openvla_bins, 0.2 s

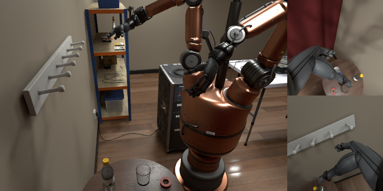R -158 -317 1066, -24 80 -54, -89 4 46, 81, tips 13 -11 103, 20 89 104, 5 90 105, -9 34 55. L 160 -48 698, -77 44 47, 0 -73 69, 81, tips 13 10 103, 18 -89 104, 3 -89 105, -11 -90 102. Camera 1700, 0 -88 -48

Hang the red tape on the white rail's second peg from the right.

128 140 135 128 128 128 255 128 128 128 128 128 128 128 128 128 128 128 128 128 140 135 128 128 128 255 128 128 128 128 128 128 128 128 128 128 128 128
